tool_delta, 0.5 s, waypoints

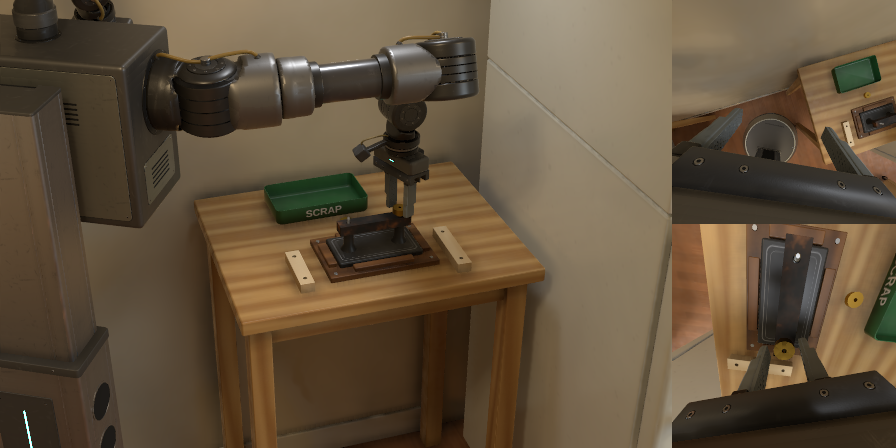R 113 1028 1821, 0 100 0, -60 0 80, 40. L -412 759 1839, 8 94 34, 98 0 -22, 110. Base. Camera 1930, -1 51 86, 100 1 0

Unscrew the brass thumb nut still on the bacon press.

R500500505500500500497 L500500500 B500500500
